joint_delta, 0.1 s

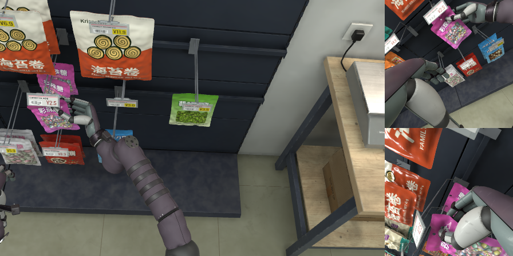R joints 18 19 54 82 86 10 -17, 622 81 889, 14 95 28, 99 -15 0, 0, tips 16 33 140, 21 47 142, 4 44 142, -13 42 136, -27 45 121. L joints -42 -13 17 82 -40 104 44, 320 173 860, 0 0 -100, -100 -9 0, 114, tips 15 24 137, 21 -109 141, 4 -109 140, -13 -110 136, -28 -111 118. Torso joints 20. Camera -78 -208 1960, 51 -11 -85, -1 -99 12

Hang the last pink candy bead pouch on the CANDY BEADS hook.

R465502473479438492567500t500512497i499492496m500496498r500501500l500500500
